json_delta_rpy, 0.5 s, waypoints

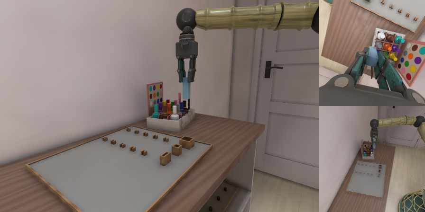R 661 -610 216, 0 1 -100, 100 -8 0, 26. Camera 433 110 256, 44 -87 -21, -90 -44 -3

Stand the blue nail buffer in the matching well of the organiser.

{"arm": {"position": {"x": 96.1, "y": -101.8, "z": 26.7}, "rotation": {"roll": -0.5, "pitch": -0.2, "yaw": 3.4}, "grip": 0.18}}
